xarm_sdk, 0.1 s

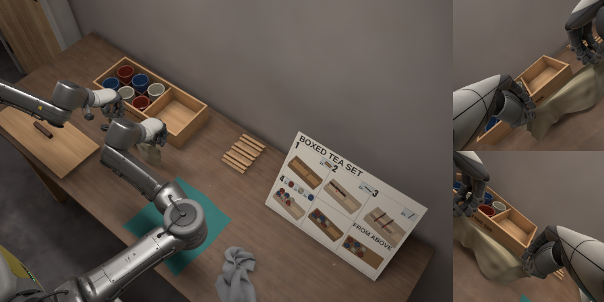R 673 52 151, 6 1 -100, 99 12 6, 0, tips 18 47 132, 25 60 135, 7 58 134, -11 55 131. L 665 237 150, 5 -1 -100, -100 7 -5, 0, tips 18 -45 133, 25 -60 136, 6 -59 135, -11 -54 132. Base. Camera 220 -686 1300, 42 38 -83, 65 -76 -2
right.set_servo_cartesian([673.2, 52.0, 150.6, 176.4, 0.0, 97.0])
right.set_gripper_position(0)
right.move_thumb(18.1, 47.1, 132.5)
right.move_index(25.0, 60.1, 135.1)
right.move_middle(6.5, 58.4, 134.2)
right.move_ring(-11.1, 55.2, 131.4)
left.set_servo_cartesian([664.9, 236.5, 150.3, -176.9, -0.3, -94.1])
left.set_gripper_position(0)
left.move_thumb(17.7, -44.7, 133.3)
left.move_index(25.1, -60.4, 135.6)
left.move_middle(6.5, -59.5, 135.0)
left.move_ring(-11.0, -54.3, 131.7)
base.move(0.0, 0.0, 0.0)

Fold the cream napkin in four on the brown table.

right.set_servo_cartesian([666.1, 52.3, 139.6, 175.4, -0.1, 97.0])
right.set_gripper_position(2)
right.move_thumb(18.1, 54.5, 130.1)
right.move_index(23.4, 52.1, 132.1)
right.move_middle(6.4, 57.2, 133.6)
left.set_servo_cartesian([656.9, 234.7, 139.1, -175.9, 0.0, -94.1])
left.move_thumb(18.7, -55.2, 129.2)
left.move_index(23.6, -52.3, 132.7)
left.move_middle(6.1, -55.9, 133.4)
left.move_ring(-11.0, -54.2, 131.7)
base.move(0.0, -0.2, 0.0)
